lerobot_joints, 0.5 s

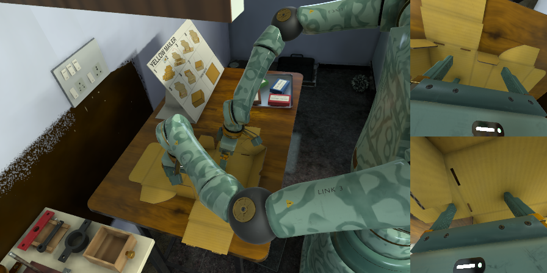R joints 90 10 -124 78 90 -59 96, 519 -60 16, 21 0 -98, -1 100 0, 109. L joints 69 16 -67 63 95 -107 -13, 573 122 85, 0 -3 -100, 100 2 0, 110. Torso joints 320. Base. Camera 295 527 730, 32 -64 -70, -93 -33 -13
{"right_j1.pos": 89.7, "right_j2.pos": 9.8, "right_j3.pos": -124.0, "right_j4.pos": 78.4, "right_j5.pos": 89.6, "right_j6.pos": -59.4, "right_j7.pos": 95.7, "right_grip.pos": 99, "left_j1.pos": 69.1, "left_j2.pos": 15.8, "left_j3.pos": -67.3, "left_j4.pos": 62.7, "left_j5.pos": 94.7, "left_j6.pos": -106.8, "left_j7.pos": -13.3, "left_grip.pos": 100, "t1.pos": 319.7, "forward.pos": 0.0, "left.pos": 0.0, "turn_left.pos": 0.0}

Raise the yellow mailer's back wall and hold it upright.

{"right_j1.pos": 87.9, "right_j2.pos": 9.0, "right_j3.pos": -124.3, "right_j4.pos": 76.1, "right_j5.pos": 88.9, "right_j6.pos": -58.5, "right_j7.pos": 94.4, "right_grip.pos": 100, "left_j1.pos": 66.5, "left_j2.pos": 14.1, "left_j3.pos": -67.8, "left_j4.pos": 57.7, "left_j5.pos": 90.9, "left_j6.pos": -103.5, "left_j7.pos": -17.2, "left_grip.pos": 100, "t1.pos": 318.7, "forward.pos": 0.0, "left.pos": -0.1, "turn_left.pos": 0.0}
